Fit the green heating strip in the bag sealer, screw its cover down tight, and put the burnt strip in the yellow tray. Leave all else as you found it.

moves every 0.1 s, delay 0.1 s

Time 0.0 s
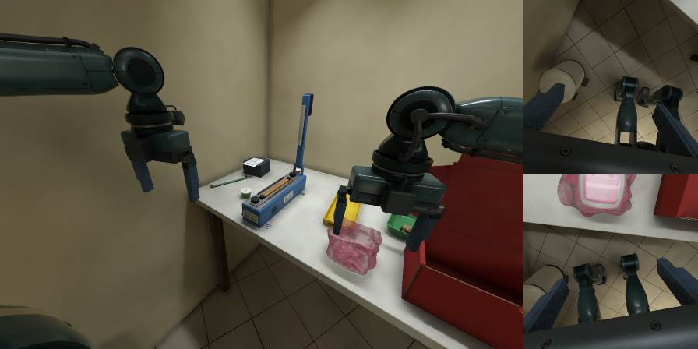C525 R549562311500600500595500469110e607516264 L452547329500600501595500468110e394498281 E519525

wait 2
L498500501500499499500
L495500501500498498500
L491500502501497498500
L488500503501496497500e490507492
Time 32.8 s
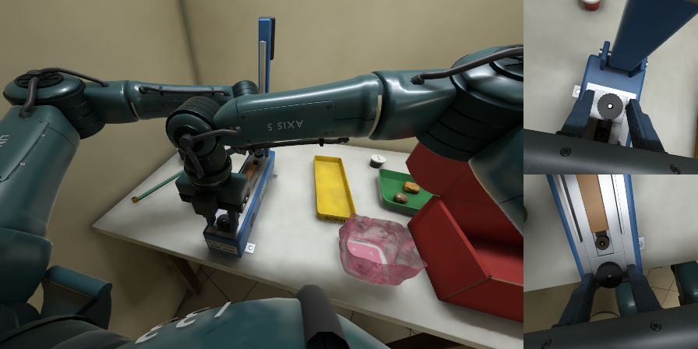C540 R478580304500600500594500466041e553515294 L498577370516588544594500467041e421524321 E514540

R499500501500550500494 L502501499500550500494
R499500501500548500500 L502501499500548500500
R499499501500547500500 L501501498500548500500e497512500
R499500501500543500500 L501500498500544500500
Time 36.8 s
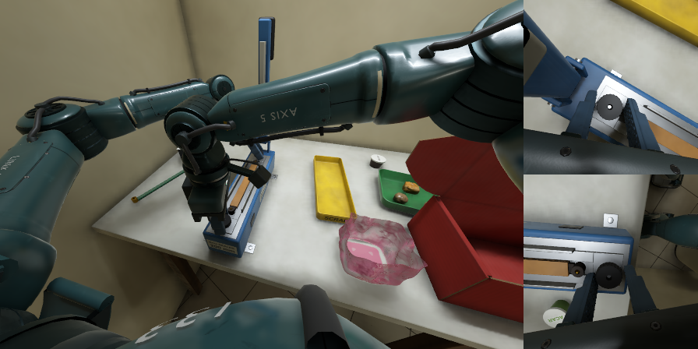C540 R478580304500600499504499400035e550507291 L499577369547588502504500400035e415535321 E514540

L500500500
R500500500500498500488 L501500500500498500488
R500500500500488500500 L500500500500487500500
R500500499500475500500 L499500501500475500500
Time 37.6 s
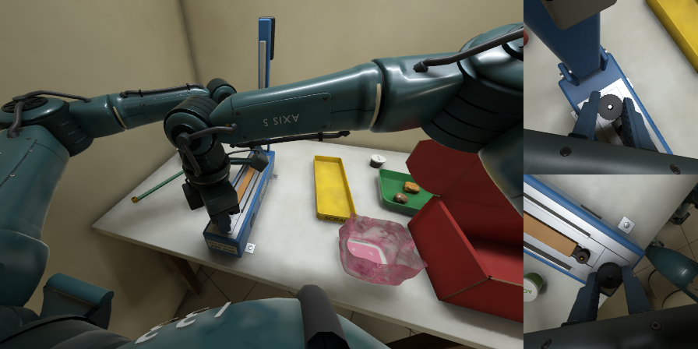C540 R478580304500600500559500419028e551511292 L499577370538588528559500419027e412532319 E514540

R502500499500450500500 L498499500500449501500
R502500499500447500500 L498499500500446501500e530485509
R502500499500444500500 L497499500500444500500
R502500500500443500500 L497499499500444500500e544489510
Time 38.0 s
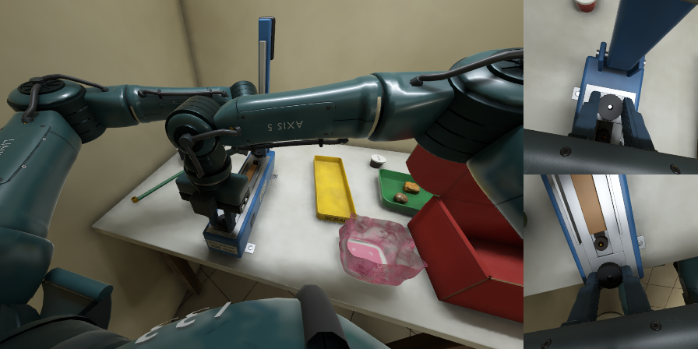C540 R478580304500600500598500481028e553515294 L498577370509588546598500481027e420526321 E514540

R502500500500443500500 L497499499500443500500
R502500501500444500500 L497498499501443500500
R502500501500448499500 L498498498501448501500e546500504
R501500501500457499500 L499498498501458501500
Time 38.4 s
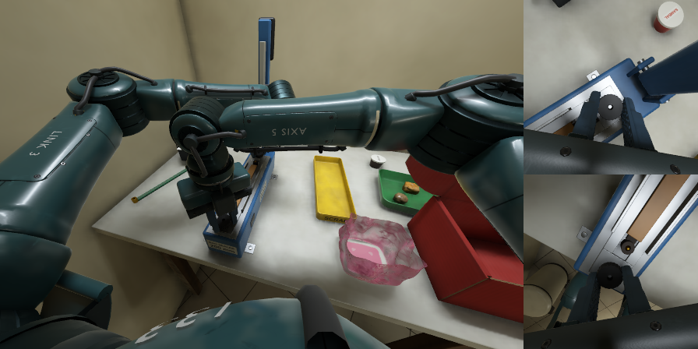C540 R479580304500600500581500558028e555520295 L497577370473589538581500559027e438524325 E514540

R501500500500477500510 L500498499501477500510
R500500500500504500507 L501498500500504500508
R499500499500528500513e498492498 L501499501500528500510
R498500499500544500500 L501501501500545500500
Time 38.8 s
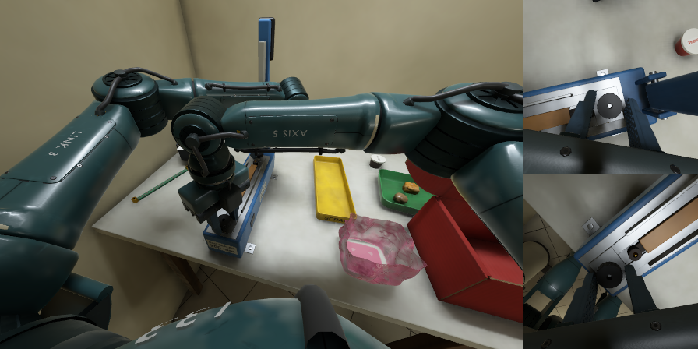C540 R479580304500600500569500572035e555522296 L497577370466588532569500572035e447525325 E514540

R498500499500553500500 L501501501500554500500e454498495
R498500499500556500500 L503501501499556500500
R498500499500557500500 L503500500499556499500
R498500500500557500500 L503501499499556499500e456509489
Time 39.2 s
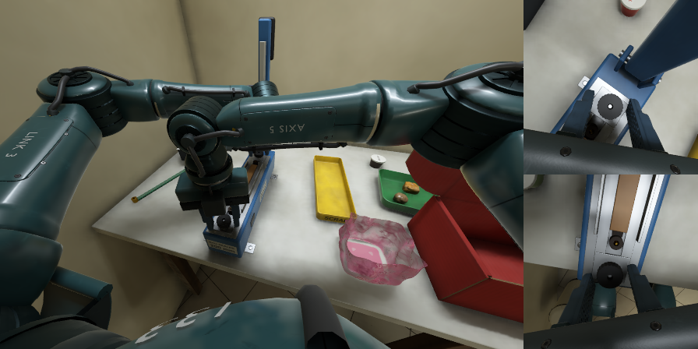C540 R479580303500600500600500505042e554518295 L498577370498588547600500505041e429524323 E514540

R498500501500555500500 L502500499500555500500
R498500501500552500500e496487495 L502500499500553500500
R499500501500550501493 L502501499500550500494
R499499501500549500500 L502500499500548500500
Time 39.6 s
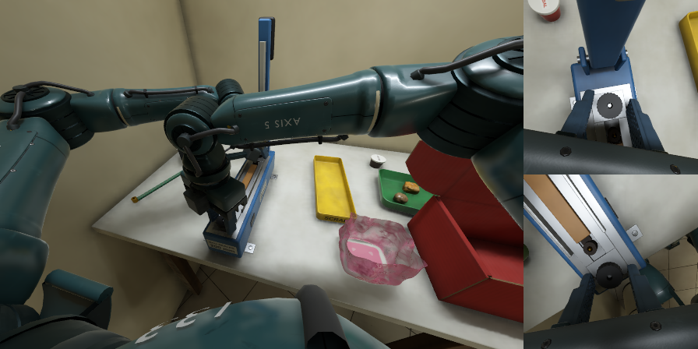C540 R478580304500600500574500433042e552513293 L498577370532588535574500433041e414529319 E514540

R499499501500547500500 L502500498500547500500
R499500501500542500500 L501500498500543500500
R500500501500535500489 L500501498500537500488e510506505
R500500501500514500500 L500500499500515500500
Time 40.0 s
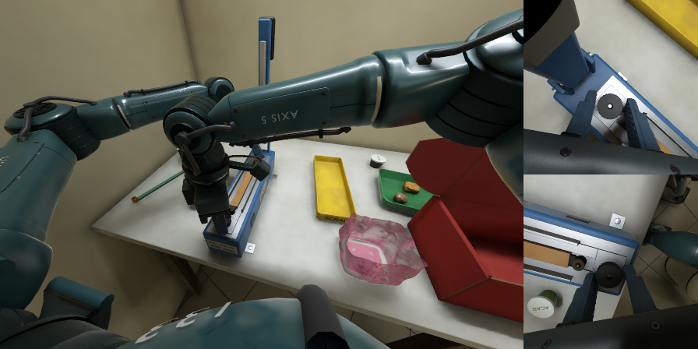C540 R478580304500600500519500402031e551509291 L499577369546588509520500402031e413535319 E514540

R501500499500489500500 L500500500501489500500
R501500498500469500500 L500500501501469500500
R501500498500458500494e503507504 L500500501500459501495
R502500498500453500500 L499500501500454501500
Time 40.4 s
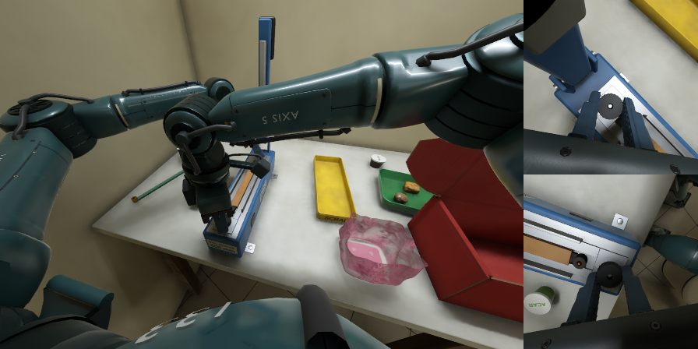C540 R478580304500600500538500408028e551510292 L499577369544588518539500408027e412533319 E514540

R502500499500452500500 L499500501500452500500
R502500499500451500500 L498500501500451500500
R502500499500448500500 L498499501500448500500e527484508
R503500500500445500500 L498499501500445501500
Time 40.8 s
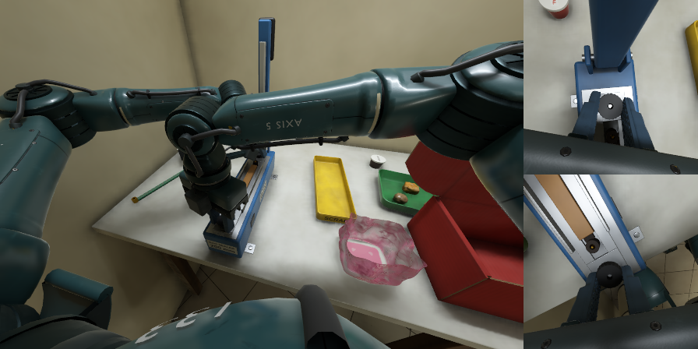C540 R478580304500600500589500455028e553514294 L498577370521588542589500455027e415528320 E514540

R503500500500444500500 L497499500500444501500
R502500501500444500500 L497499500501444500500e546492509
R502500501500443500500 L497499500501443501500
R502500502500445500500e502507502 L498499499501445501500
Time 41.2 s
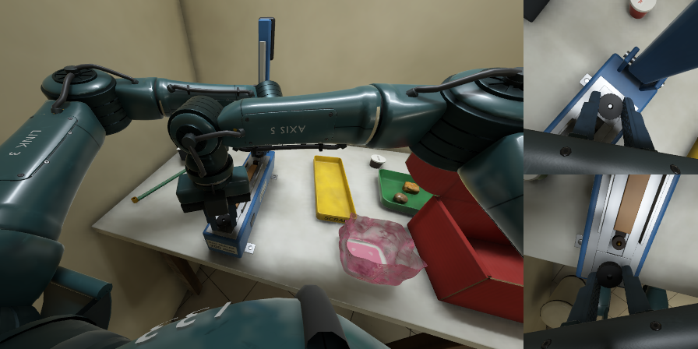C540 R479580303500600500594500533028e554519295 L497577370484588544594500534027e431523324 E514540

R501500502500454500500 L498498499501454500500
R501500501500467500510 L499498499501467500510
R500500501500493500507 L500498500501493500508e505498499
R499500499500518500509 L501500500500519500511
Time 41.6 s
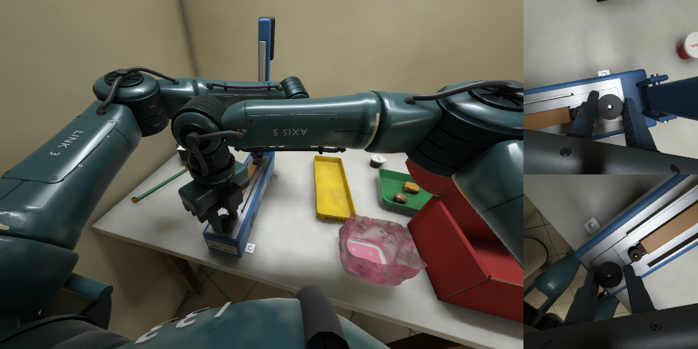C540 R480580304500600500561500580037e555522296 L496577370462588528560500580035e447524325 E514540

R498500498500539500500 L500501501500540500500
R498501498500551500500 L502500502500551500500e457497496
R498500499500556500500 L503500501500556500500
R498500500500556500500e495486496 L503501500499556500500
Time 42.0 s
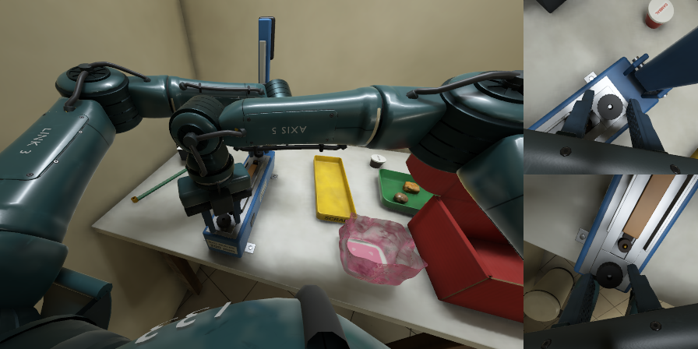C540 R479580304500600500595500533042e555520295 L497576370484588545595500532041e436522324 E514540

R497500500500556500500 L503501499499556499500
R498500501500556500500 L503500499499556499500e460510489
R498500501500554500500 L502500499500554500500
R499500501500551500494 L502500499500551500494
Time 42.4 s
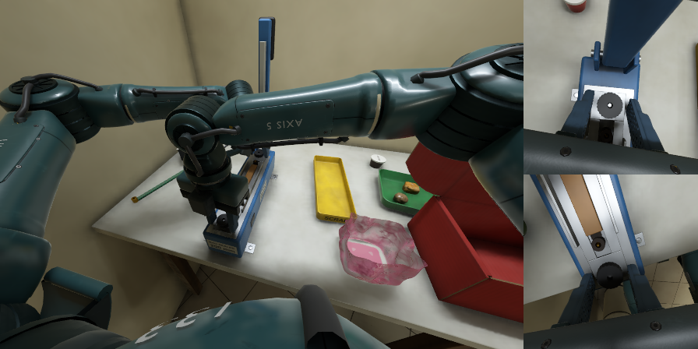C540 R478580304500600500593500463042e553515294 L498577370518588543593500463041e418526320 E514540

R499499501500549500500 L502501499500548500500
R499500501500548500500 L502500499500548500500
R499500501500545500500 L501500498500545500500
R499500501500538500500 L500500498500539500500e509507505
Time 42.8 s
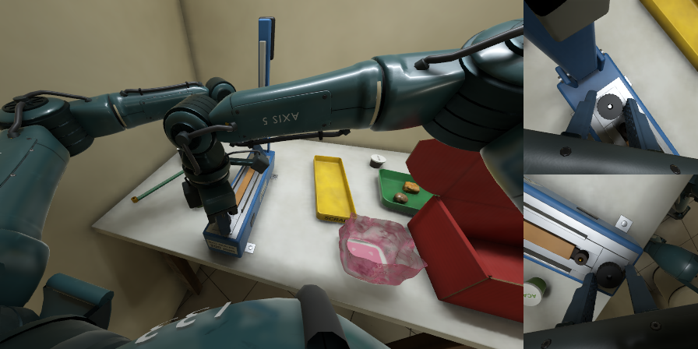C540 R478580304500600500538500407036e551511292 L499576369544588518538500408035e412532319 E514540

R500499501500524500488 L500501498500525500488
R501500500500499500500 L500500500501500500500
R501500498500476500500 L500500501501477501500
R501500498500461500500 L500500501500462501500
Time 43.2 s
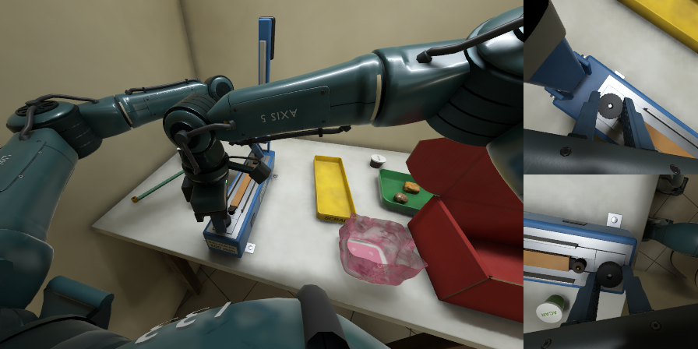C540 R478580305500600500519500402029e551509291 L499576369546588509519500402027e414534320 E514540

R502500498500454500494e504508504 L499500502500455500495
R502500498500452500500 L499500501500452500500
R502500499500451500500 L499500501500451500500e514481503
R502500499500449500500 L498500501500449500500
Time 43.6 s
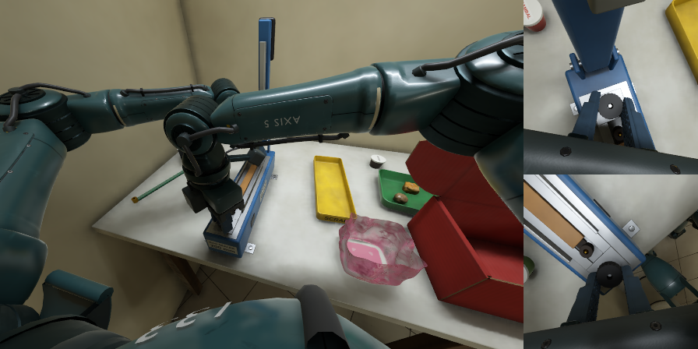C540 R478580304500600500575500433029e552512293 L498577370531588535575500434027e413529319 E514540

R502500500500446500500 L498500501500447500500
R503499500500444500500 L498499501500444500500
R503499501500443500500e503508503 L497498500500443500500e546489510
R502498501500443500500 L497497500500443501500
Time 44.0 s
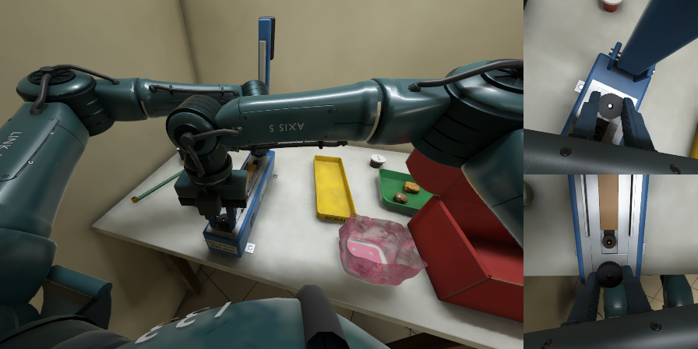C540 R479580303500600500600500506029e554517295 L497576370498588547600500506027e425523322 E514540

R502498501500444500500 L497496500501443501500
R501497502500450500500 L498499499501450501500e543501503
R501499501500460499500 L499499499501460500500
R500499501500474500500 L499499499501475500500
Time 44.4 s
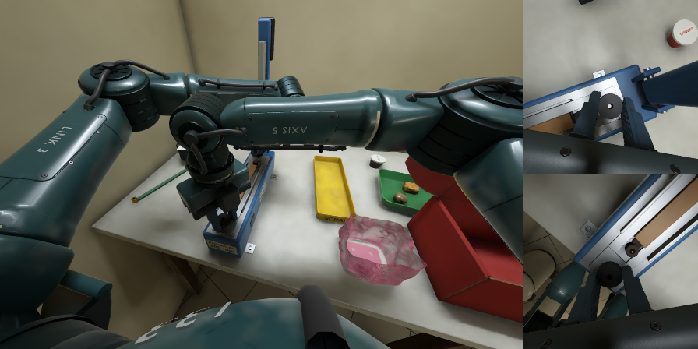C540 R479579304500600500569500573029e555521296 L496576370465588532569500573027e444522325 E514540

R500500500 L500500499500489500500
L500500500
hold
hold
R500496500 L500496500
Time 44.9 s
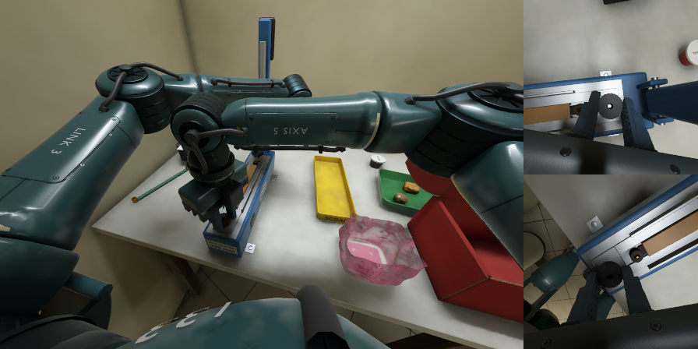C540 R479579304500600500556500583029e555522296 L496576370461588526556500583027e450523325 E514540

R500490500 L500490499
R500489500 L500489499
hold
hold
